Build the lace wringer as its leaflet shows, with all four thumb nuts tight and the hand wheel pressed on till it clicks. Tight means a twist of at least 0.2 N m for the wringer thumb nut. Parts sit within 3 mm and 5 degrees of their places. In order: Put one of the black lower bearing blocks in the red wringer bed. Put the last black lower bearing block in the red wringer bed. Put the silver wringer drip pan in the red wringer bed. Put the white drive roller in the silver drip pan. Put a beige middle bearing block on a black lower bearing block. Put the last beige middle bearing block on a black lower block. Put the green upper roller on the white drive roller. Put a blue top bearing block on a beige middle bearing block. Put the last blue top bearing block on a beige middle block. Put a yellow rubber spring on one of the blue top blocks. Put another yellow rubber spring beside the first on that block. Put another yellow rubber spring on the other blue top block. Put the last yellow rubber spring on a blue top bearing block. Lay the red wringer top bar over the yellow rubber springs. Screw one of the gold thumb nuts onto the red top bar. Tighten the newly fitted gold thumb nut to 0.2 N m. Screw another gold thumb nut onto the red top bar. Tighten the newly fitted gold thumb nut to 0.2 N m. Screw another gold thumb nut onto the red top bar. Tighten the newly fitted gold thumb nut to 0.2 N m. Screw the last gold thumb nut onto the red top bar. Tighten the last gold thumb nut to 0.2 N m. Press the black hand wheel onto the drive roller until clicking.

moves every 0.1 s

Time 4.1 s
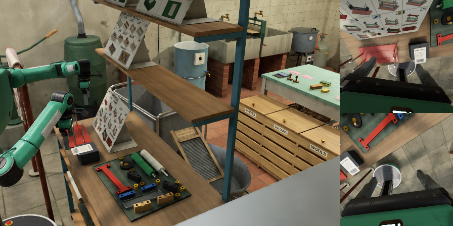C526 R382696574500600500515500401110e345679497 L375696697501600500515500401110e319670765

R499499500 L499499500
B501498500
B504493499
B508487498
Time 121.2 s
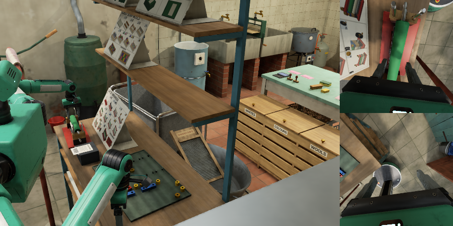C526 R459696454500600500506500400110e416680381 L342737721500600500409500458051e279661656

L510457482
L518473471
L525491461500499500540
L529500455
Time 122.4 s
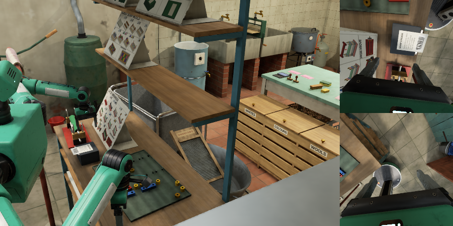C526 R460695454500600500506500400110e416680381 L379729668500600500410500456091e286658661

L528507456e531504520
L528509456e535503521
L527510456e539503521
L527510456500499500500e544507521
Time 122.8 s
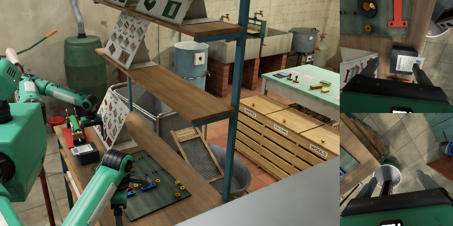C526 R459696454500600500506500400110e416679381 L392734648500600500410500456091e301659670

L528509457e550507520
L528510457
L528511456
L528510456
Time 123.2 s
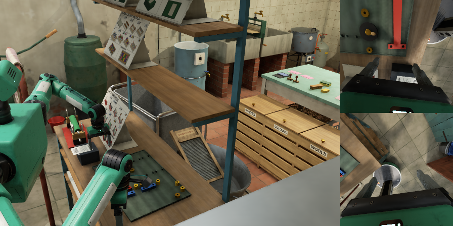C526 R460695454500600500506500400110e416680381 L405739629500600501410500456091e326662678

L528510457
L527510457
L528510457500499499500
L528510457
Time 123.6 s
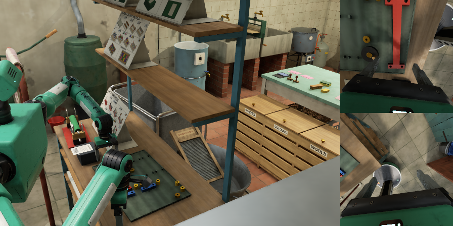C526 R460696454500600500506500400110e416680381 L418744610500600501411500455091e356666679

L528510456
L528510456e565509481
L527510457
L528510457
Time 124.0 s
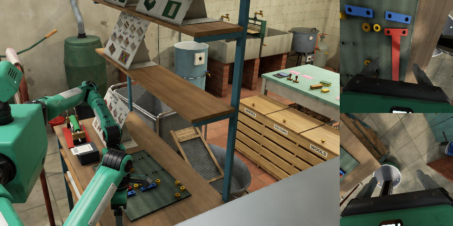C526 R460696454500600500506500400110e416680381 L430748593500600501411501455091e384671671

L527510457500499500500
L527510459
L526509461
L520508467e533507473
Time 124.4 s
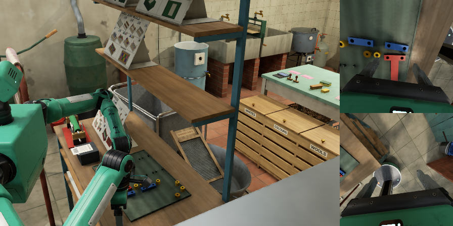C526 R460696454500600500506500400110e416680381 L443753575500600501411500454091e406677657

L514505477
L508502488
hold
L499499500
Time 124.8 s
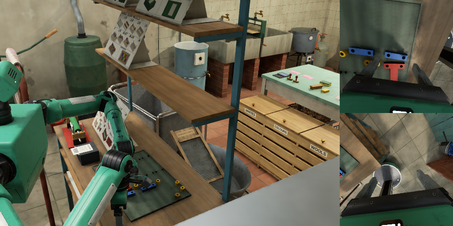C526 R459696454500600500506500400110e416680381 L447755568500600501411500454091e412678651

hold
hold
hold
L499499501
L499499502
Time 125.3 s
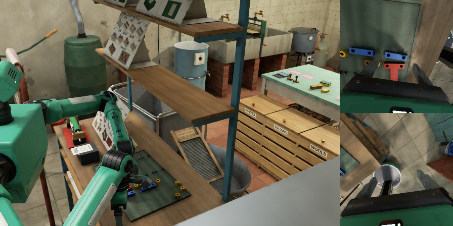C526 R460696454500600500506500400110e416680381 L447755568500600500411500454091e412678651

hold
hold
L499511500500500500503
L499523500
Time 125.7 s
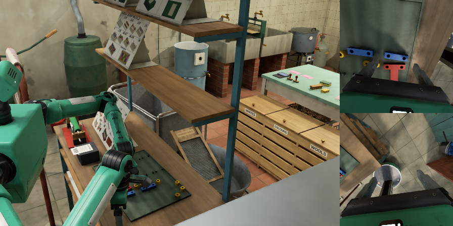C526 R459696454500600500506500400110e416680381 L447758569500600500411500454094e412679651

L499528500
L500527500499500500500
L499520500
L499513500
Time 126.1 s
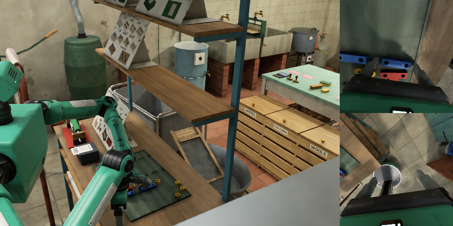C526 R460696454500600500506500400110e416680381 L447769569500600500411500454094e412685650

L499506500
L499501500
hold
L499499500500500500460
L499499500500500500460
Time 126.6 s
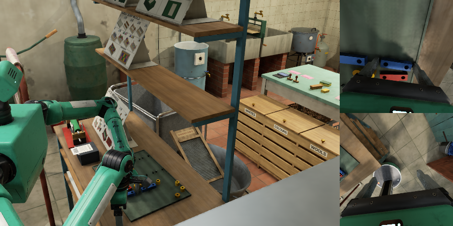C526 R460696454500600500506500400110e416680381 L447770568500600500411500454093e412686649

L499499501500500500460
L499499501500500500490
L499499500500500499490
L499499500500500499490
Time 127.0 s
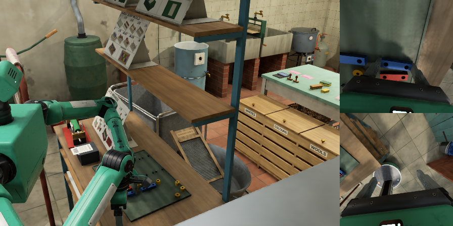C526 R460696454500600500506500400110e416680381 L447770569500600500411500454079e412686649

hold
hold
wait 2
L499491500e503493499
L499480500
